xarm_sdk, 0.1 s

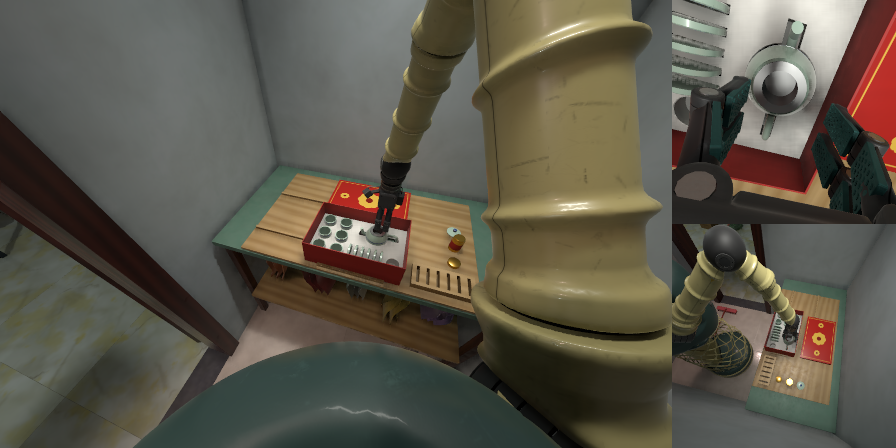R 641 -329 148, 0 -1 -100, 85 -53 0, 69. Base. Head -14 47. Camera 128 -20 732, 67 -17 -73, -25 -97 0
arm.set_servo_cartesian([640.9, -329.3, 148.2, 179.8, 0.3, 57.9])
arm.set_gripper_position(521)
base.move(0.0, 0.0, 0.0)
head.move(-14.3, 46.6)

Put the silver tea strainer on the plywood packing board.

arm.set_servo_cartesian([641.7, -314.8, 127.6, 179.9, 0.0, 57.9])
head.move(-14.1, 46.6)
